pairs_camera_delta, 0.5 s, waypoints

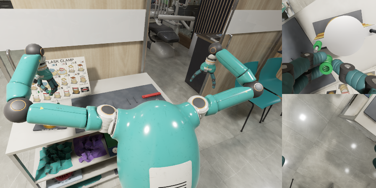R 413 -76 1047, -7 79 61, -87 -35 35, 126, tips 0 -75 146, 12 74 147, -12 74 147. L -510 -14 871, -7 79 61, -99 -15 8, 7, tips 0 11 145, 12 -11 146, -12 -14 146. Base. Camera 810, 8 -79 -61

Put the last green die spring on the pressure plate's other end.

R: position x=+0 y=+0 z=+0 | L: position x=-111 y=+6 z=-31 rotation rx=+0.9 ry=-14.1 rz=-10.2 grip=-7 thumb thumb_x=+0 thumb_y=-9 thumb_z=-4 index index_x=+0 index_y=+7 index_z=-2 middle middle_x=+0 middle_y=+6 middle_z=-2 | base forward=+0 left=+0 turn_left=+0.0
